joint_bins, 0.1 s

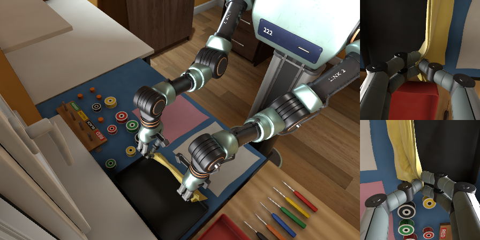R joints 41 -14 61 -7 -99 7, 627 -106 107, 6 6 -100, 100 0 6, 0, tips 0 -6 142, 12 8 145, -12 8 144. L joints 42 -16 59 -9 -98 8, 627 87 107, 6 -6 -100, -100 0 -6, 0, tips 0 6 142, 12 -6 145, -12 -6 144. Torso joints 705. Base. Camera 891 266 837, -46 -44 -77, -73 68 5

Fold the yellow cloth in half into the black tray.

128 127 127 126 134 128 0 128 128 128 128 128 128 128 128 128 128 128 125 128 134 128 0 128 128 128 128 128 128 128 128 128 128 128 128 128
